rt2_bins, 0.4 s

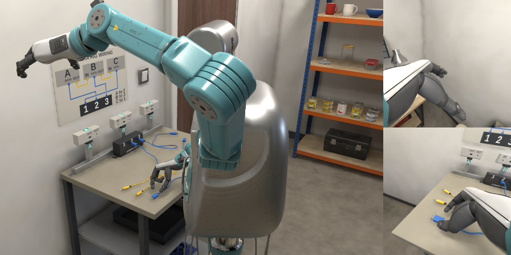R 284 -236 39, 26 46 -85, 88 -48 1, 16, tips 15 25 124, 15 68 125, 7 44 74. L 450 221 649, 41 -65 -64, -85 -52 -1, 96, tips 15 12 123, 21 -106 124, 4 -106 125. Base. Camera 56 1023 860, 7 -92 -39, -100 -8 2

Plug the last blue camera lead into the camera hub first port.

0 132 132 110 128 128 126 214 128 128 128 128 128 128 128 128 128 128 128 128 128 128 128 0 128 128 128 128 128 128 128 128 128 128 128 128
